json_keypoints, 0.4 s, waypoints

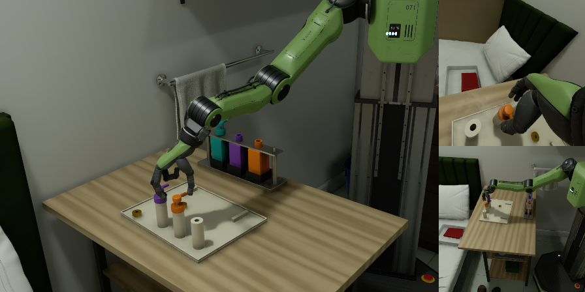R 623 -499 898, 10 14 -99, 32 -94 -10, 54, tips 15 12 124, 24 81 125, 6 81 125, -10 40 66. Base. Camera 1619 27 1505, -85 -34 -40, -35 93 -5
{"arm": {"points": [611.4, -516.4, 1016.6, 611.1, -464.5, 902.3, 634.9, -534.1, 894.6], "thumb": [15.1, 12.3, 123.9], "index": [24.0, 81.2, 125.4], "middle": [6.1, 81.3, 125.2], "ring": [-10.0, 40.5, 65.7]}, "base": [0.0, 0.0, 0.000]}

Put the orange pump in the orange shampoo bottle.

{"arm": {"points": [612.4, -516.6, 980.5, 609.7, -464.1, 866.3, 636.6, -533.0, 858.3], "thumb": [15.2, 12.1, 123.9], "index": [24.0, 81.7, 125.4], "middle": [6.1, 81.5, 125.2], "ring": [-10.0, 40.5, 65.8]}}
